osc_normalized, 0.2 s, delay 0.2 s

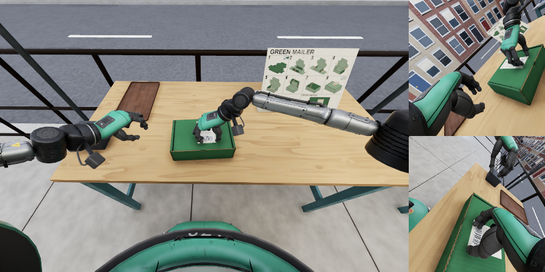R 442 -14 92, 0 -3 -100, 9 100 -3, 47, tips 14 10 125, 23 72 125, 6 72 125, -10 40 66, -22 39 59. L 425 224 163, 36 -23 -90, -77 48 -43, 27, tips 15 -26 125, 24 -68 125, 6 -68 125, -10 -40 66, -22 -39 60. Base. Head 0 49. Camera 111 0 555, 60 0 -80, 0 -100 0

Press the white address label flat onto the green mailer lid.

[0.150, 0.008, -0.001, -0.036, 0.000, 0.000, 0.25, 0.000, 0.000, 0.000, 0.000, 0.000, 0.000, 0.000, 0.000, 0.000, 0.000, 0.000, 0.000, 0.000, 0.000, 0.000, 0.000, 0.000, 0.000, 0.000, 0.000, 0.000, 0.44, 0.000, 0.000, 0.000, 0.000, 0.000, 0.000, 0.000, 0.000, 0.000, 0.000, 0.000, 0.000, 0.000, 0.000, 0.000, 0.000, 0.000, 0.000, 0.000, 0.000]
